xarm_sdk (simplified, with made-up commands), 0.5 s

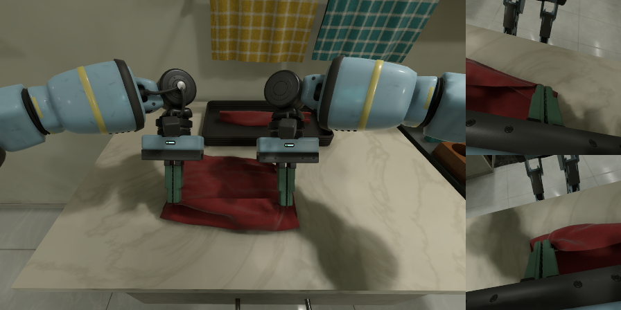R 447 -104 859, -68 0 -74, 0 100 0, 2. L 454 118 859, -68 1 -74, 1 100 1, 2. Base. Head 0 45. Camera 228 0 1200, 71 0 -71, 0 -100 0
right.set_servo_cartesian([447.5, -104.0, 859.1, -179.7, -42.7, 179.6])
right.set_gripper_position(14)
left.set_servo_cartesian([454.1, 118.4, 858.9, 179.3, -42.7, 179.9])
left.set_gripper_position(14)
base.move(0.0, 0.0, 0.0)
head.move(0.1, 44.9)

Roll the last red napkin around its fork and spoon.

right.set_servo_cartesian([459.5, -104.0, 847.3, -179.7, -44.6, 179.5])
right.set_gripper_position(0)
left.set_servo_cartesian([469.2, 117.6, 847.1, 179.3, -44.6, 179.9])
left.set_gripper_position(0)
base.move(0.0, -0.1, 0.0)
